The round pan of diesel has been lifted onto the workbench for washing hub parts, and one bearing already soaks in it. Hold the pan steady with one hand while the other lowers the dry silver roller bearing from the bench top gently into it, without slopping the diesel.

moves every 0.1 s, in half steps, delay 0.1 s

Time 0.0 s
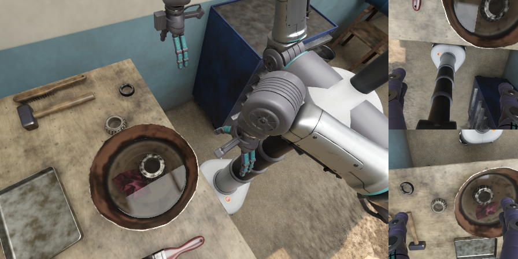C562 R499581347500600500554500416083t500450596i508549597m492549597e551532365 L533588287500600500446500584083t500550596i508451597m492451597e582553261

hold
R494504500500504500500t500504500i500496500m500496500 L498502496t500496500i500504500m500504500
R486512500498510502500t500507500i500493500m500493500 L496506490502498502500t500493500i500507500m500507500
R472522498494520504500t500510500i500490500m500490500 L492510484504496504500t500490500i500510500m500510500
R460532498492530506500t500511500i500489500m500489500 L486514476506496506500t500489500i500511500m500511500
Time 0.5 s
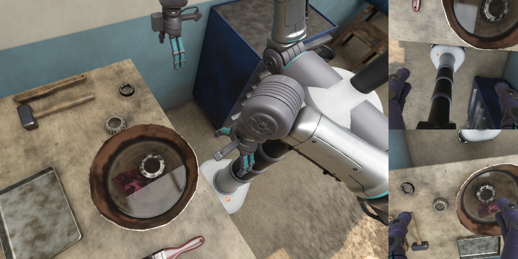C562 R496584347498600498547499412074t500457596i508542597m492542597e549533365 L532589286499600501445498583075t500544596i508457597m492457597e582553260

R448546498490540508500t500509500i500489500m500489500 L482520468508496508500t500490500i500511500m500511500
R436556498486548508500t500507500i500489500m500489500 L478526462510494510500t500492500i500511500m500511500
R432564498484554508500t500506500i500489500m500489500 L476528458512492510500t500494500i500511500m500511500
R430568498482558508500t500505500i500489500m500489500 L474530456512492510500t500495500i500511500m500511500
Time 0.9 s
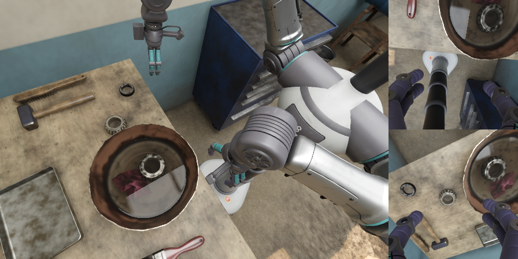C562 R483595347491599490515492401052t500466597i508530597m492530597e539539362 L527594278492599508442488580052t500533596i508470597m492470597e582558254

R430568498480558508500t500506500i500496500m500496500 L476532458512492512500t500495500i500511500m500511500
R432568498478558506500t500507500i500496500m500496500 L476532458514490512500t500493500i500505500m500505500
R438570498476558504500t500508500 L476534458514490512500t500492500i500505500m500505500
R440570498474558502500t500506499i500491498m500491498 L476536458514490512500t500492500i500503500m500503500
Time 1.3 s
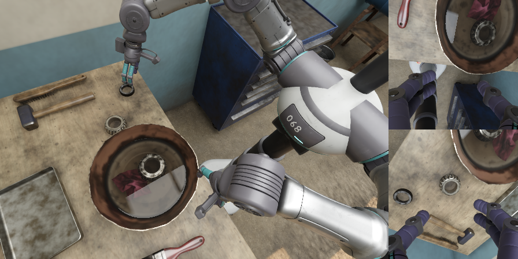C562 R470608346482597482478478405041t500472597i508524597m492524597e531547361 L522601270484597516438477575038t500528596i508478597m492478597e583562249

R444566498474554500500t500500499i500498500m500498500 L478534460516492512500t500496500
R450562498474550500500t500501500 L480532464516492510500t500495500
R460554500478542500500t500501500 L484530470512492510500t500493499i500506499m500506499
R470544500482532498500i500502500m500502500 L488526476510494508500t500498500i500501500m500501500
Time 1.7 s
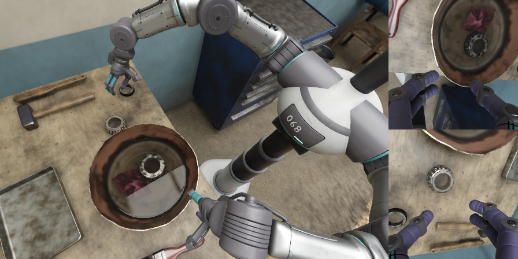C562 R458623345473592473444462426034t500475596i508521597m492521597e522561361 L517608262475593526436464568029t500521597i508481597m492481597e583569244

R478532500488520498500 L492518482t500499500
R484522500496508500500 L494512490502498502500t500501500i500498500m500498500
R492512500 L496506496
R498506500 L498502498500500500500
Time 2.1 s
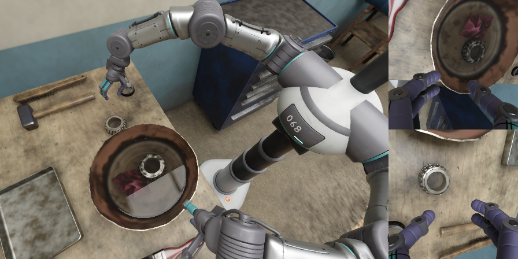C562 R453629345470591470435458436034t500477596i508522597m492522597e519571361 L515612259471591529435459565026t500519596i508482597m492482597e583573243

hold
hold
L502498500
R502502500 L502502500
R502514500e500514498 L502514500e500514500
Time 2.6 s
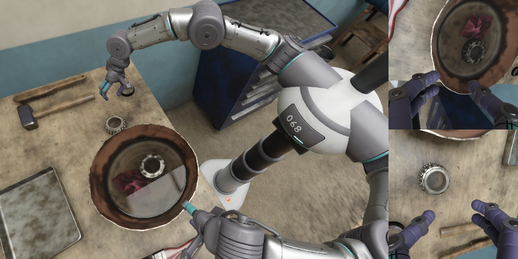C562 R453630345470591470436458436034t500477596i508522597m492522597e518572361 L515612259471591529436460565026t500519596i508482597m492482597e583574243

R500528500e500530498 L500530500e500530500
R500540500e500540498 L500540500e500540500
R500550500e498546500 L500550500e500546498
R502546500e500542500 L502546500e500542498
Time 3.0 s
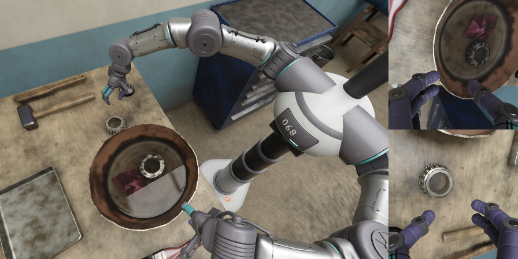C562 R453638345470591470435458436034t500477596i508522597m492522597e518580361 L515621259471591529436460565026t500519596i508482597m492482597e583582243

R500538500e500538500 L502538500e500538500
R500536500e500538500 L500536500e500538500
R500536500e500536500 L500536500e500536502
R500532500e500534500 L500534502e500534502
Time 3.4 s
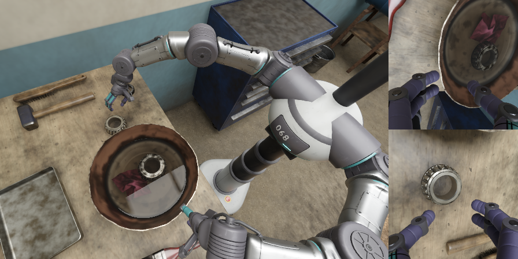C562 R453647345470591470436458436034t500477596i508522597m492522597e518588361 L515629258471591529435460565026t500519596i508482597m492482597e583590243

R500534500e500536500 L502534502e500536500
R502534500e500536500 L502534500e500536500
R502538502e500538500 L500538500e500540500
R500538502e500540500 L500538500e500540500
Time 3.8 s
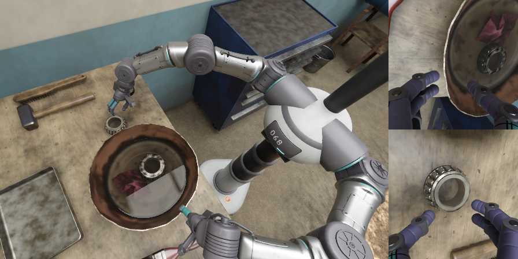C562 R453655345470591470436458436034t500477596i508522597m492522597e518596361 L515637259471591529436460565026t500519596i508482597m492482597e583598243

R500536500e500538500 L500536500e500538500
R500528500e502532500 L500528500e500534502
R500514500e502520500 L502514500e500522502
hold
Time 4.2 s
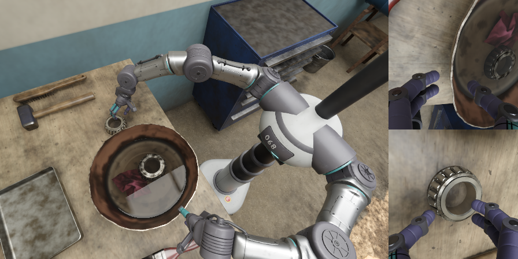C562 R453661345470591470436458436034t500477596i508522597m492522597e518603361 L515643259472591529436460565026t500519596i508482597m492482597e583605243

hold
L500500500
hold
hold
R502504500 L502506504
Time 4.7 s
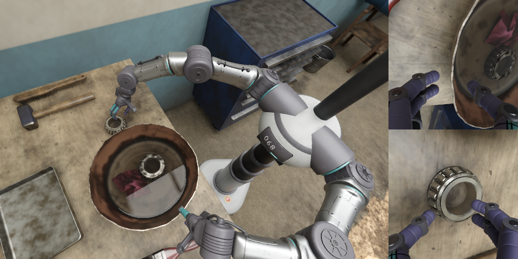C562 R453661345470591470436458436034t500477596i508522597m492522597e518603360 L515643259471591529436460565026t500519596i508482597m492482597e583605243

R500512502 L502514506
R498520502 L500522510
R498524504500502500500 L498530512
R498528504 L496534514
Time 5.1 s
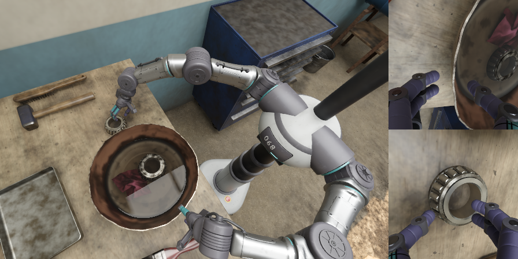C562 R453664346470591471435458437034t500477596i508522597m492522597e518606361 L515648260472591529436460565026t500519596i508482597m492482597e583607243

R498530502 L496536514
R498528502 L494534512
R500524502 L494528510
R502518500 L496520508
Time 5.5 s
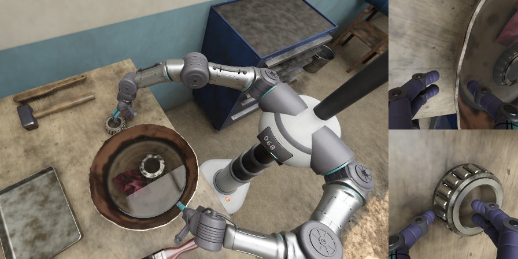C562 R452670346470591471435458437034t500477596i508522597m492522597e517611361 L514655263471591529436460565026t500519596i508482597m492482597e581610244

R502512498 L496512504
R500506500 L498506502
hold
hold
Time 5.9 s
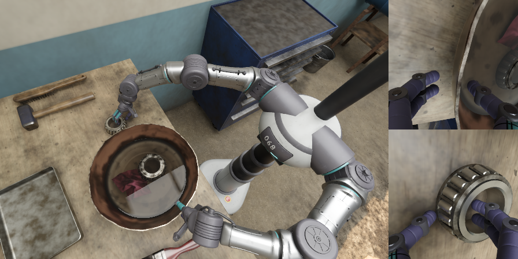C562 R453672346470591471435458437033t500478595i508522597m492522597e517612360 L514656264471591529436460565026t500519596i508482597m492482597e581611245

Rt500499501i500499500m500499500
Rt500503501i500496500m500496500
Rt500504501i500495500m500495500
Rt500504500i500495500m500495500
R500502498t500499500i500495500m500495500
Ri500495500m500495500
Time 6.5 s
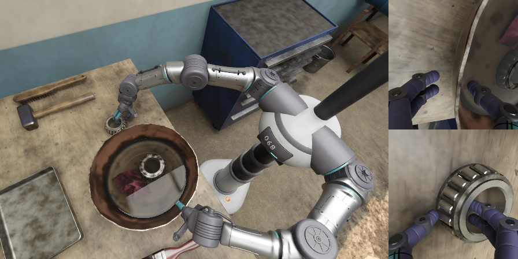C562 R453672346470591471435458437026t500481596i508518597m492518597e517612360 L514656264471591529436460565026t500519596i508482597m492482597e581611245

Ri500495500m500495500
Ri500495500m500495500
Ri500495500m500495500
Ri500495500m500495500
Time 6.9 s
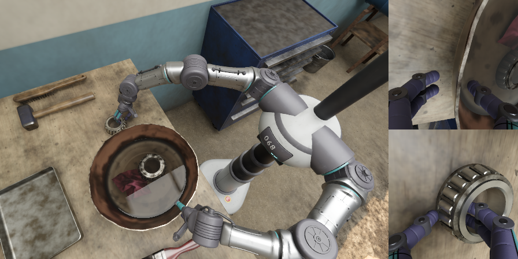C562 R452672346470591471435458437021t500481595i508513597m492513597e517612360 L513656264471591529436460565026t500519596i508482597m492482597e581611245

Ri500494500m500494500
Rt500507499i500494498m500494498
Rt500518493i500487493m500487493
Rt500528486i500480488m500480488
Rt500528485i500479487m500479487
Ri500478488m500478488
Ri500478487
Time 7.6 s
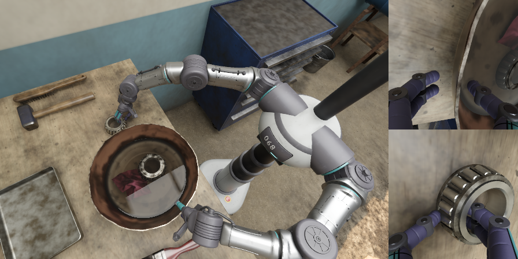C562 R453672346470591471435458437015t500484594i508510597m492509597e517612360 L513656264471591529436460565026t500519596i508482597m492482597e581611245

Rt500525487
Rm500478487
Lt500499500i500501500m500501500
R500494500 Lt500496500i500504500m500504500
R500488500 Lt500495500i500505500m500505500
R502472500 Lt500495500i500505500m500505500
R504452500 Lt500495500i500505500m500505500
R508434498498500502500 Lt500495500i500505500m500505500
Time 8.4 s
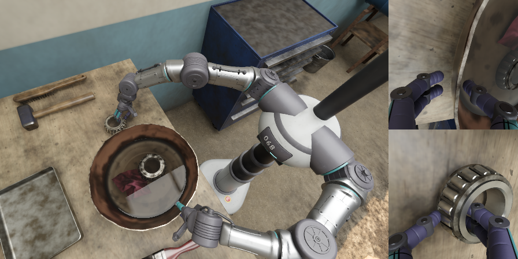C562 R453667346470591471435458437014t500484594i508510597m492509597e517607361 L513656264472591529435460565016t500514596i508487597m492487597e581611244

R510416496 Lt500495500i500505500m500505500
R516404488498498500500 Lt500495500i500505500m500505500
R522398480498496500500 Lt500495500i500505500m500505500
R532402466496496500500 Lt500495500i500505500m500505500
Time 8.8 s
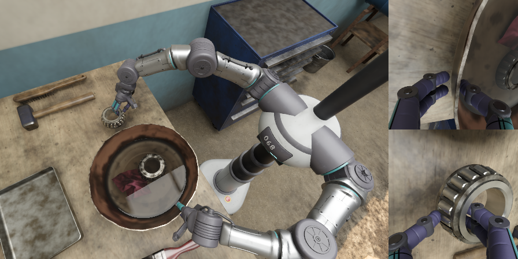C562 R455651344471591470435458436014t500484594i508509597m492509597e520597361 L513656264472591529436460565006t500509596i508491597m492491597e581611245

R540410452496496500500 Lt500500499i500505500m500505500
R548428436496494500500 Lt500497499i500503500m500503500
R556444426496494500500 Lt500488494i500507496m500507496
R560462420496496500500 Lt500478486i500514491m500514491
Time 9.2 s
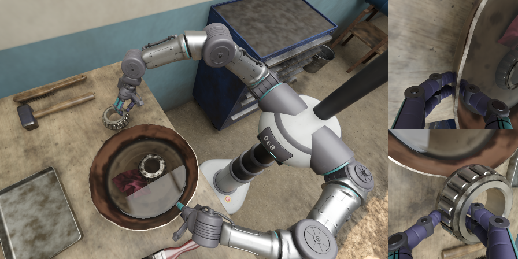C562 R466633331473590467438457435014t500484594i508509597m492509597e530579356 L513656264472591529436460565001t500508596i508496597m492496597e581611245

R560476416496496500500 Lt500472478i500519486m500520486
R560490412496494500500 Lt500474479i500519487m500519487
R560500412 Lt500475480i500518488
R560510412496496500500e530490448 Lm500519488
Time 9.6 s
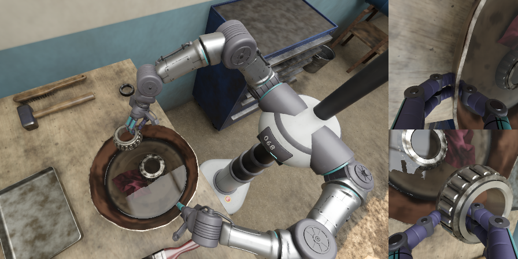C562 R477631314474590464439456434014t500484594i508509597m492509597e536574350 L513657264472592529435460565000t500506595i508497596m492496596e580611245

R560520414496494500500 Lt500475481
R558530416496494500500
R554538420496496500500
R550548428496496500500
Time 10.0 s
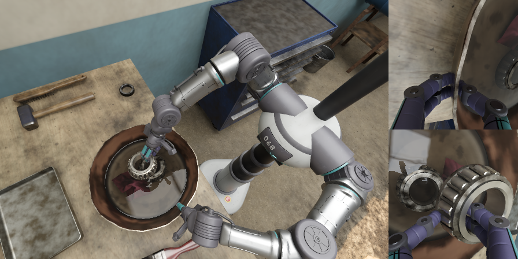C562 R490638294476589461442455432014t500484594i508509597m492509597e542574336 L513657264472592529435460565000t500505595i508497596m492496596e581611245

R542558440496494498500
R530562458
R518558476496498500500
R510546490
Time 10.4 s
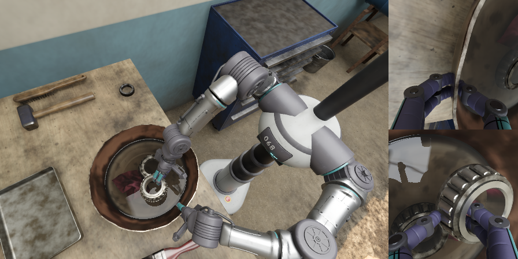C562 R497651284478589460443455431014t500484594i508509597m492509597e541579331 L513657264472592529435460565000t500505595i508497596m492496596e581611245

R504530498
R502516500
R502502502500500502500
R502496502
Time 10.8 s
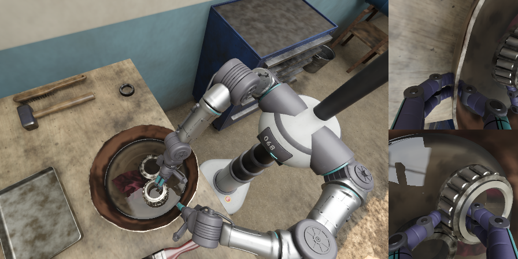C562 R497657283478589459443454432014t500484594i508509597m492509597e538583329 L513657264472592529435460565000t500505595i508497596m492496596e581611245

hold
hold
hold
R500506502
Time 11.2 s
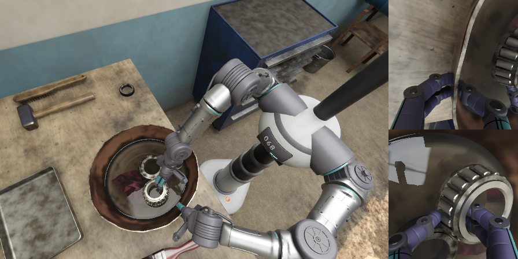C562 R497657283478589459443454431014t500484594i508509597m492509597e539583329 L513657264472592529435460565000t500505595i508497596m492496596e581611244

R500514502 Li500519488m500520487
R502518502
R502518502
R500518502t500525488i500477486m500478486
